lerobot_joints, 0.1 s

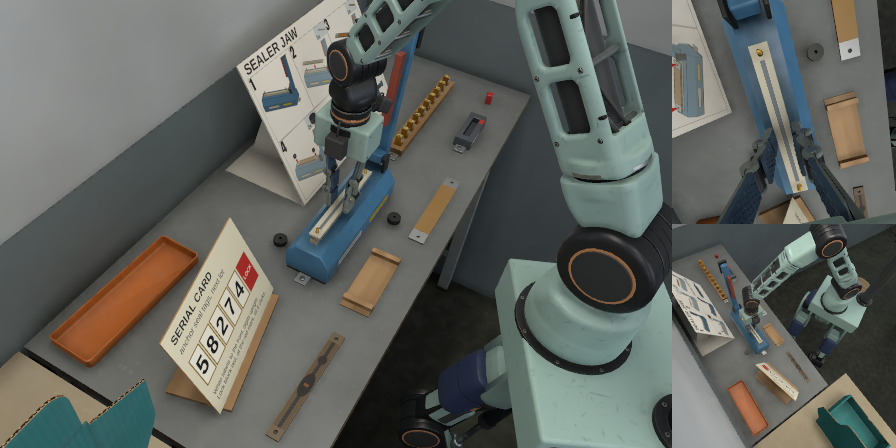R joints 38 31 -8 115 7 34 65, 344 -307 103, 0 0 -100, -91 42 0, 21. Torso joints 385. Base. Camera 359 462 841, -1 -69 -72, -99 -7 8
{"j1.pos": 37.5, "j2.pos": 30.8, "j3.pos": -8.0, "j4.pos": 115.0, "j5.pos": 6.9, "j6.pos": 34.5, "j7.pos": 64.8, "grip.pos": 15, "t1.pos": 385.3, "forward.pos": 0.0, "left.pos": 0.0, "turn_left.pos": 0.0}

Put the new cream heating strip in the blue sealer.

{"j1.pos": 37.6, "j2.pos": 31.5, "j3.pos": -7.9, "j4.pos": 115.1, "j5.pos": 7.1, "j6.pos": 33.7, "j7.pos": 64.6, "grip.pos": 8, "t1.pos": 385.3, "forward.pos": -0.1, "left.pos": 0.3, "turn_left.pos": 0.0}
